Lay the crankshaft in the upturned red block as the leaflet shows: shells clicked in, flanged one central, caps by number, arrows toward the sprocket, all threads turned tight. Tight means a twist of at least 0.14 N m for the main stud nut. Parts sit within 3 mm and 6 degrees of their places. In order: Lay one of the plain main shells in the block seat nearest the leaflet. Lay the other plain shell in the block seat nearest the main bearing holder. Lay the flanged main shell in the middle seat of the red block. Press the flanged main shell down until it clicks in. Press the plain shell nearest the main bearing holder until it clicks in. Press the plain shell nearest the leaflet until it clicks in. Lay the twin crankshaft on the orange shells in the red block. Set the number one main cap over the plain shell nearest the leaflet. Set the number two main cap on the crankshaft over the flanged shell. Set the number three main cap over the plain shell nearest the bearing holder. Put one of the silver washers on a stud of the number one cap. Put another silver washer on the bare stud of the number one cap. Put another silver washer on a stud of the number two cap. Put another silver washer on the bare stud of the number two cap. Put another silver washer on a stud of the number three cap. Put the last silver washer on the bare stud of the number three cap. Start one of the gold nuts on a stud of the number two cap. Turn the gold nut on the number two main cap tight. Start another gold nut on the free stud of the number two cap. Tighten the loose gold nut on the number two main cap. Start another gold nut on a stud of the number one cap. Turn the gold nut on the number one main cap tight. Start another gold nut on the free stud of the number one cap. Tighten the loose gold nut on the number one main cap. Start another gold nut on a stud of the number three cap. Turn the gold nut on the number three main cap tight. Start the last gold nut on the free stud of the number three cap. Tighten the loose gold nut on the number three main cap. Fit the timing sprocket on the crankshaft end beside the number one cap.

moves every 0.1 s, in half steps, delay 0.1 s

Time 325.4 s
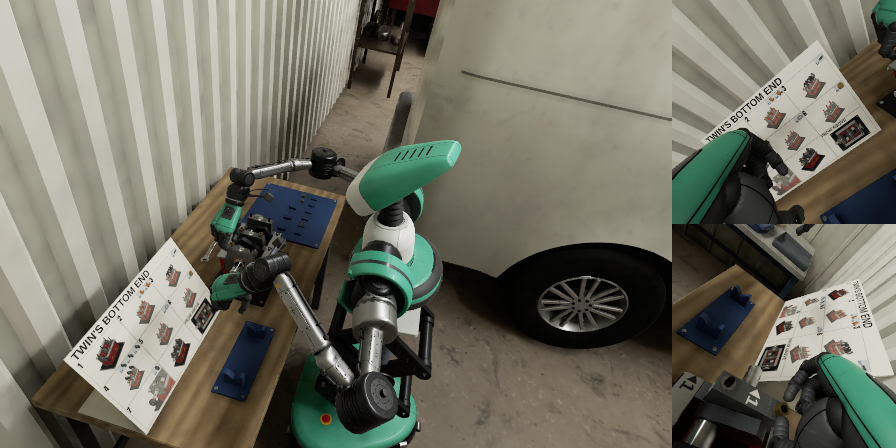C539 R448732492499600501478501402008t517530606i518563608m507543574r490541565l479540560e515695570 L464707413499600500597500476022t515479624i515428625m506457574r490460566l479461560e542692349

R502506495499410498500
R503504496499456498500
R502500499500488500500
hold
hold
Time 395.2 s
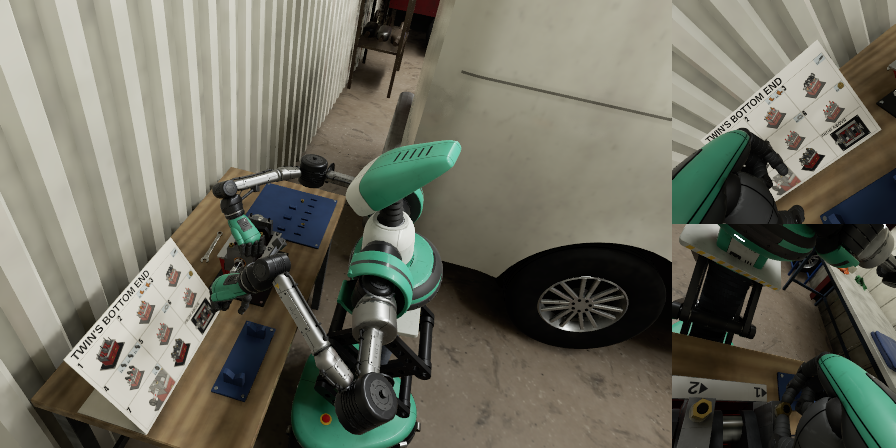C539 R464734487499600500575500434003t517532607i518558608m507543574r490540566l478539559e508693555 L464708412500600500597500476022t515479624i515428625m506457574r490460566l479461560e542692349

R499498503498618501500i503486491m500500497r500500497
R500496504498616501500t502517491i503485491m500500497r500500497l501501498e557462579
R502496504496604502500m500500497l501501498e547442553
R501496502497594504500i503484491m500500497r500500497l500500498
R501496502499588503500m500500497r499500497l500500498
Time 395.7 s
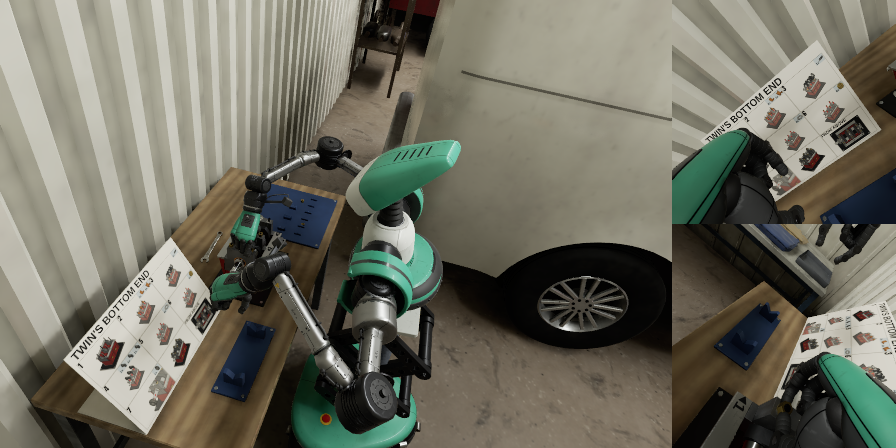C539 R464734488500600501471501404000t517535606i519557608m507543569r491540561l479540555e521685576 L464707413500600500597500476022t515479624i515428625m506457574r490460566l479461560e542692350

R501496502501584502500
R501496502501584502500t505516491m500500497r500501498l500501498e500462487
R501496502501590502500
R501498502501600502500
R501498502504608503500m500501498r499501498l500501499
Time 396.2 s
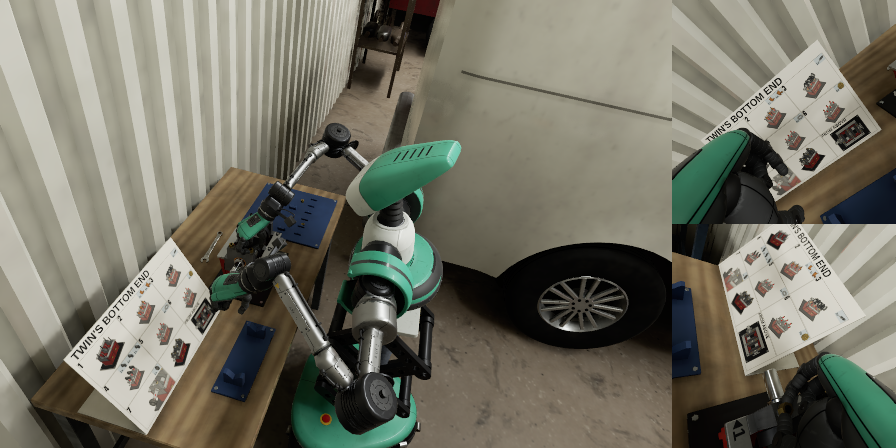C539 R464734488500600500415500448000t515535606i518557608m507543565r490541558l479541553e524673575 L464707412500600500597500476022t515479624i515428625m506457574r490460566l479461560e542692349

R503496501504614500500e456468410
R503496501504618500500
R503496501504620500500m500501500r500502499e459484393
R503496501504620498500
R504498500503620496500e468512400
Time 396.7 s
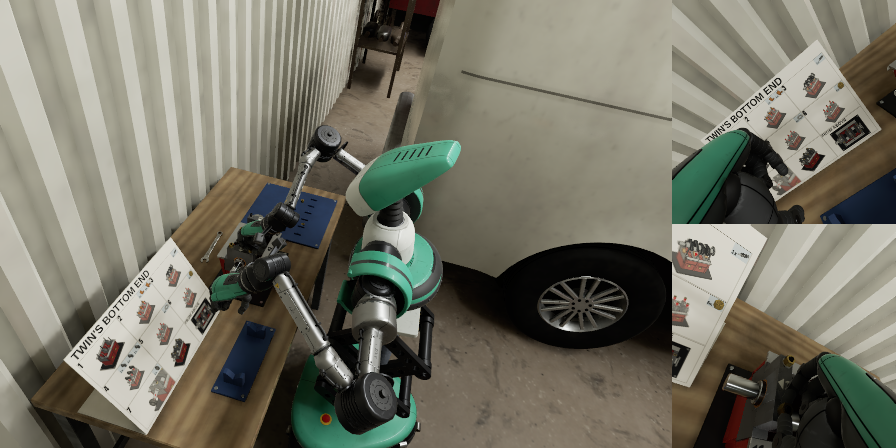C539 R465734488499600499417500556001t515535606i518556608m507545563r490542556l478542551e513668554 L464708413500600500597500476022t515479624i515428625m506457574r490460566l479461560e542692350

R504496500503618496500
R504496498503618496500
R505496497503600496500e486524438
R504496500500554496500t508517490
R504496500500518496500
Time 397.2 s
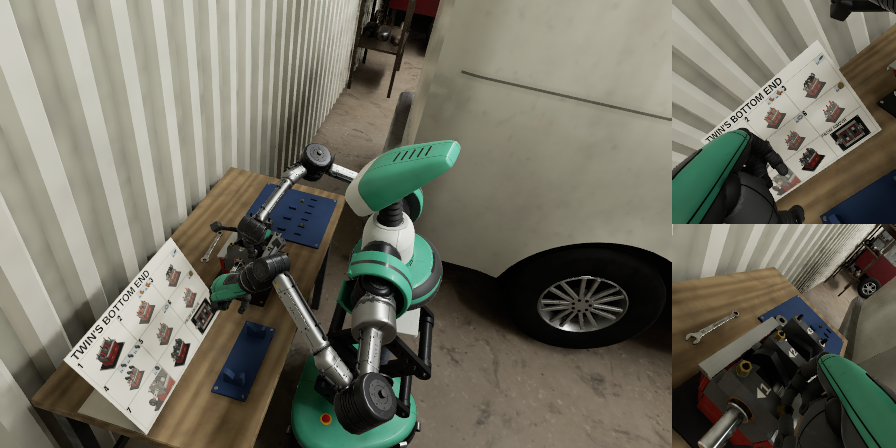C539 R465734488499600500508500600001t513535606i519556608m507545563r490543556l478542551e507673533 L463708413500600500597500476022t515479624i515428625m506457574r490460566l479461560e541692350

hold
hold
R502498499500500500500
hold
hold
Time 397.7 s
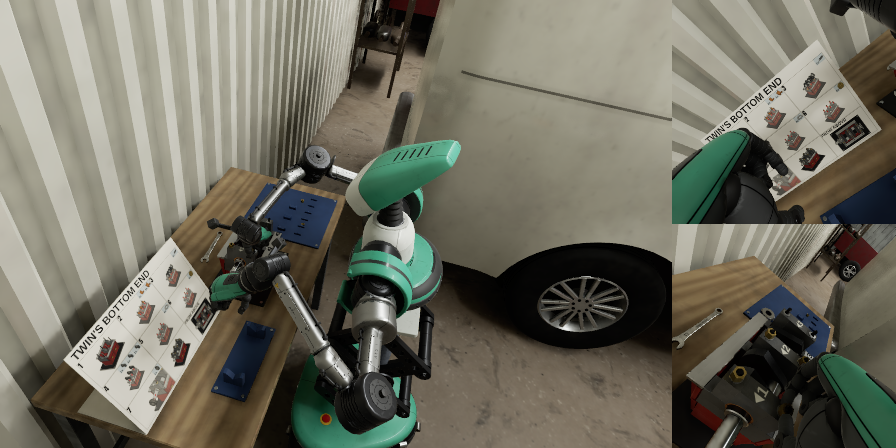C539 R465734488499600501516499599001t513535606i519556608m507545563r490543556l478542551e507673531 L463708413500600500597500476022t515479624i515428625m506457574r490460566l479461560e542692349

hold
R500500500500500500500
hold
Rt509517490
hold
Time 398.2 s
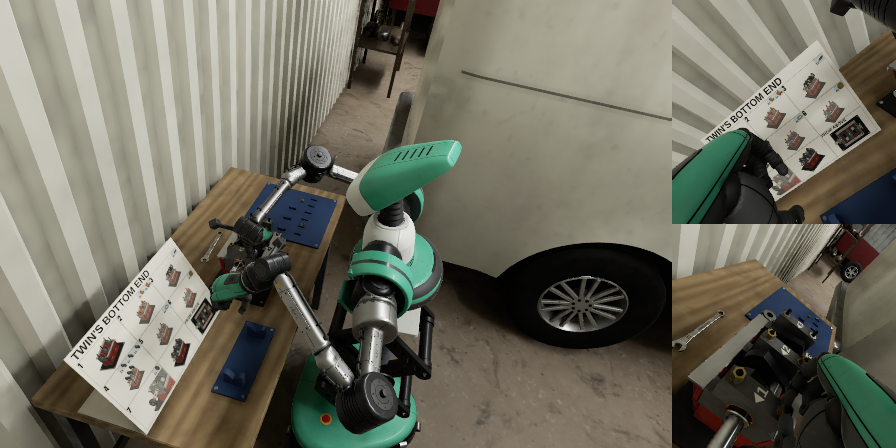C539 R465734488496600502515499599001t513535606i518556608m507545563r490543556l478542551e507673531 L464707413500600500597500476022t515479624i515428625m506457574r490460566l479461560e542692349

Rt508514492i503488492
R502498499497500495500t503505498i501495498
R503496501497498493500t500499500i500500501
R503494501497494493500i500501500
R503494501499490494500t500498500i499502500
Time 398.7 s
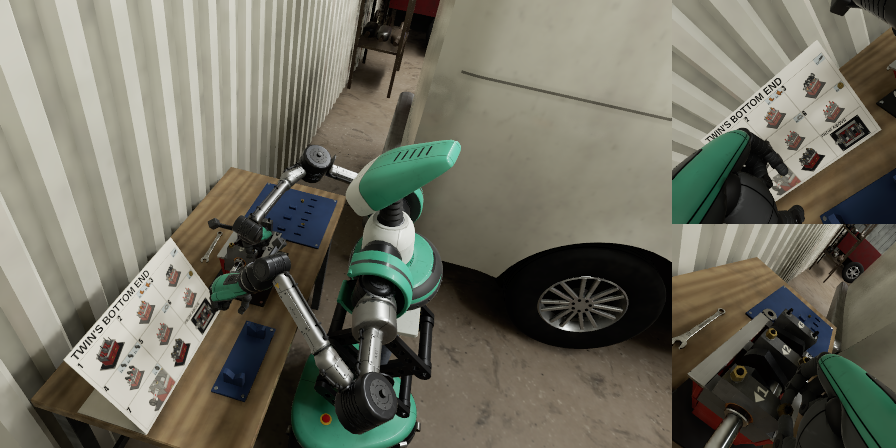C539 R465734488498600500513500599002t513534607i519556608m507545563r490543556l478542551e507673532 L464708413500600500597500476022t515479624i515428625m506457574r490460566l479461560e542692349

R503494501501488497500t500497500i499503500
R503494501499484498500t501495501i499507500m500500501r500499501l500500501e498502510
R501490502499450498500t502496500i498508500m500499505r500498504l501498503
R500486504501408497500t503500500i498508500m500500506r500499503l500499503e519460549
R500484509503388496500t503502499i498507499m500500506r500498506l501498505e528448564
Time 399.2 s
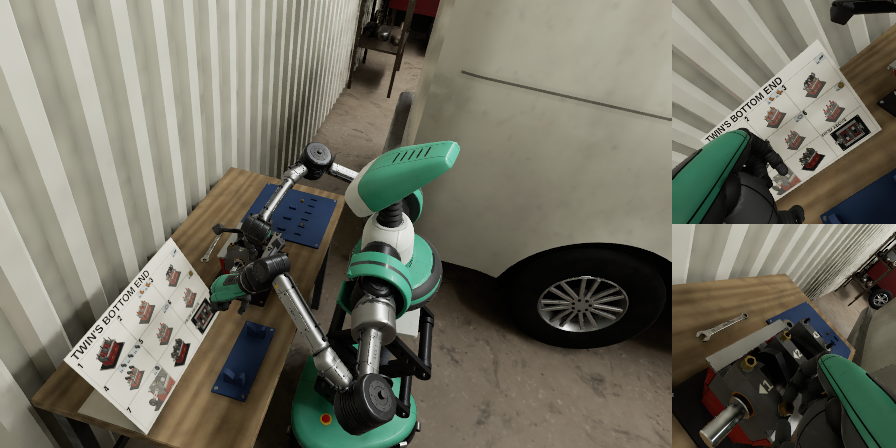C539 R465734487499600499482501598009t514529607i518561608m507544566r490542558l478541553e507673535 L463708412500600500597500476022t515479624i515428625m506457574r490460566l479461560e541693350

R498486510503382496500i499507499m499500506r500499504l500500503e531462580
R498498505501380497500i500500499r500500504l500500503e533486593
R496500502499382498500t501500500i500497500m500499504r500500503l500500502
R497502499500382500500m500500501e541514600
R499500498500382500500m500499501r500500502
